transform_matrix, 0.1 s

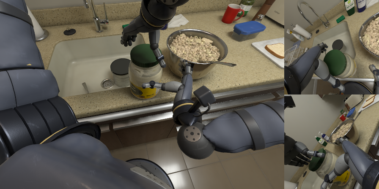R 384 147 1065, 27 96 -12, 96 -27 -5, 96, tips 15 -36 106, 21 130 107, 4 131 108, -12 130 105, -31 125 83. L 391 211 1096, -1 -6 -100, -39 -92 6, 96, tips 22 30 113, 20 -128 107, 2 -123 114, -14 -123 111, -27 -114 95. Camera 110 40 1346, 48 32 -82, 55 -83 0
right matrix: 0.082 0.961 0.266 0.384 0.103 -0.274 0.956 0.147 0.991 -0.051 -0.122 1.065; gripper: 0.096; thumb: 0.015 -0.036 0.106; index: 0.021 0.130 0.107; middle: 0.004 0.131 0.108; ring: -0.012 0.130 0.105; little: -0.031 0.125 0.083
left matrix: 0.919 -0.394 -0.014 0.391 -0.394 -0.917 -0.059 0.211 0.011 0.059 -0.998 1.096; gripper: 0.096; thumb: 0.022 0.030 0.113; index: 0.020 -0.128 0.107; middle: 0.002 -0.123 0.114; ring: -0.014 -0.123 0.111; little: -0.027 -0.114 0.095

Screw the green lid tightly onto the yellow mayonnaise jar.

right matrix: 0.082 0.961 0.266 0.384 0.103 -0.273 0.956 0.146 0.991 -0.051 -0.122 1.066; thumb: 0.015 -0.037 0.106; ring: -0.012 0.131 0.105; little: -0.031 0.125 0.084
left matrix: 0.919 -0.393 -0.014 0.390 -0.394 -0.917 -0.058 0.211 0.010 0.059 -0.998 1.097; thumb: 0.016 0.030 0.112; index: 0.021 -0.124 0.112; middle: 0.003 -0.125 0.113; ring: -0.013 -0.125 0.110; little: -0.028 -0.119 0.091
